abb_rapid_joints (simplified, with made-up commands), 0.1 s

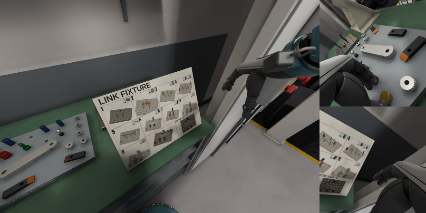R joints 115 57 -69 135 85 -100 75, 405 -208 278, 0 0 -100, 100 0 0, 96, tips 15 -12 123, 21 106 124, 4 106 125. L joints 84 88 -92 35 136 -98 -119, 284 680 66, 1 0 -100, -44 90 0, 33, tips 15 -23 124, 21 -71 125, 4 -71 125. Torso joints 275. Base. Camera 163 2 474, 72 2 -69, 3 -100 0
T_ROB_R: MoveAbsJ [115.0,57.5,-68.7,134.7,84.6,-100.2,74.7], v10, fine, tool0;
T_ROB_R: g_MoveTo 96.0;
T_ROB_R: Set_thumb [15.0,-12.0,123.1];
T_ROB_R: Set_index [21.2,105.6,124.3];
T_ROB_R: Set_middle [4.1,106.3,125.3];
T_ROB_L: MoveAbsJ [84.2,88.0,-92.3,35.1,136.4,-98.0,-119.0], v10, fine, tool0;
T_ROB_L: g_MoveTo 33.5;
T_ROB_L: Set_thumb [15.1,-22.7,124.3];
T_ROB_L: Set_index [21.3,-71.2,125.0];
T_ROB_L: Set_middle [3.9,-71.2,125.2];
Set_torso [275.3];
Set_base [0.0,0.0,0.0];

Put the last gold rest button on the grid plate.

T_ROB_L: MoveAbsJ [83.4,87.6,-92.8,34.5,136.7,-97.6,-119.8], v60, fine, tool0;
T_ROB_L: Set_thumb [15.3,-22.9,124.3];
T_ROB_L: Set_index [21.3,-71.5,125.1];
T_ROB_L: Set_middle [3.9,-71.9,125.0];
Set_base [-0.1,0.1,0.0];
